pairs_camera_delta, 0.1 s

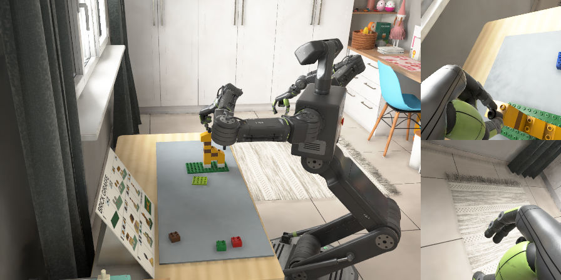R 405 -157 2407, -2 92 38, -80 -25 54, 50, tips 15 14 124, 24 79 125, 6 79 126, -10 40 66, -21 39 60. L -2 -52 1858, -5 90 43, 81 29 -51, 3, tips 15 -34 124, 16 -59 125, 7 -45 63, -10 -42 56, -22 -41 51. Base. Camera 911, 1 -92 -40

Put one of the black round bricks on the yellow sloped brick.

R: position x=+0 y=+0 z=+0 grip=-1 thumb thumb_x=+0 thumb_y=+0 thumb_z=+0 index index_x=+0 index_y=+0 index_z=+0 middle middle_x=+0 middle_y=+0 middle_z=+0 ring ring_x=+0 ring_y=+0 ring_z=+0 little little_x=+0 little_y=+0 little_z=+0 | L: position x=+0 y=+0 z=+1 grip=-3 thumb thumb_x=+1 thumb_y=-14 thumb_z=-5 index index_x=+2 index_y=+13 index_z=-4 middle middle_x=+0 middle_y=+0 middle_z=+0 ring ring_x=-1 ring_y=+0 ring_z=+0 little little_x=+1 little_y=+1 little_z=+1
